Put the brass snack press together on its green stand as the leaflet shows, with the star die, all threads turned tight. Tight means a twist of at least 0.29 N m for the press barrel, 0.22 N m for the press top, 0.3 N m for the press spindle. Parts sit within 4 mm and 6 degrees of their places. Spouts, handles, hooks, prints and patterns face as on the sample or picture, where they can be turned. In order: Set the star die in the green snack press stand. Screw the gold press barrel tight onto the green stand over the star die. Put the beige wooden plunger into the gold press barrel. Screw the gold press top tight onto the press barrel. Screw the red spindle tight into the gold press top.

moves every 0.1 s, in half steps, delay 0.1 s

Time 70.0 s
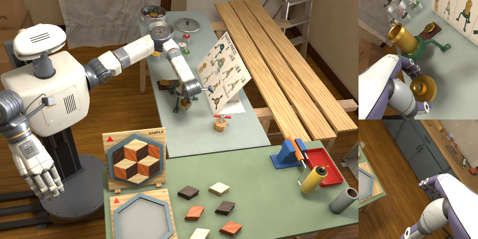C548 R429688355500600500569500428096t515488623i521606624m504606625r487607622l472604602e342684367 L532774525500600500523500403052t515489624i524422625m506423625r490457556l478458551e495713567

L496434538500464500500e472428502
L496434541500462500500e467424499
L494438544502464501500e463422494
L493440549502464501500e461422490
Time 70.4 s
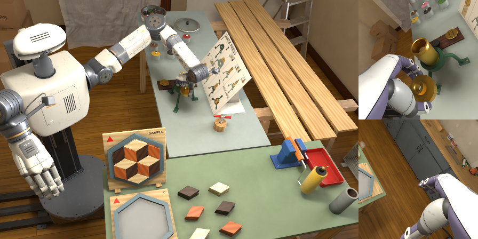C548 R429688355500600500569500428096t515488623i521606624m504606625r487607622l472604602e341684367 L531760534500600500548500412052t515489624i524422625m506423625r490457555l478458551e489698567

L493446553500464500500e457426488
L493452560500462500500e458432483
L492462565500464500500e462440481
L493470568502464501500e469448479
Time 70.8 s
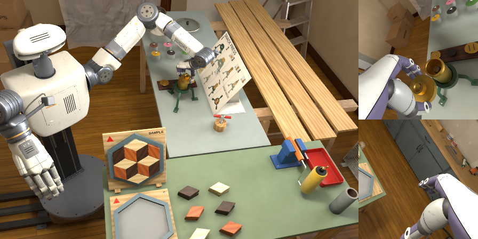C548 R429688355500600500569500428096t515488623i521606624m504606625r487607622l472604602e342684367 L530749546500600500570500429052t515489624i524422625m506423625r490457555l478458551e480682565

L492494565502464501500e481462478
L493520560501464498500e494474477
L496536541501470498500e507486476
L499538519500476500500e515494474
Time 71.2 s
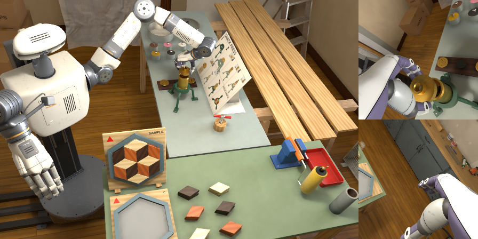C548 R429688355500600500569500428096t515488623i521606624m504606625r487607622l472604602e342684367 L528750559500600500586500449052t515489624i524422625m506423625r490457555l478458551e476674561

L499526504502486501500e514498480
hold
hold
hold
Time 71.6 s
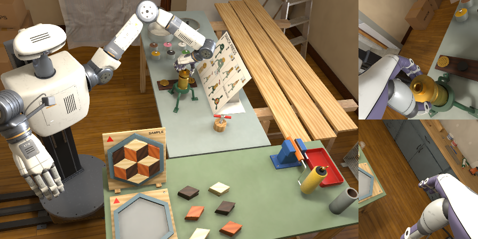C548 R429688355500600500569500428096t515488623i521606624m504606625r487607622l472604602e342684367 L528754560500600501590501457052t515489624i524422625m506423625r490457555l478458551e478673557

L497506498501500496500
L496512495501500491500
L495512497
L498508499
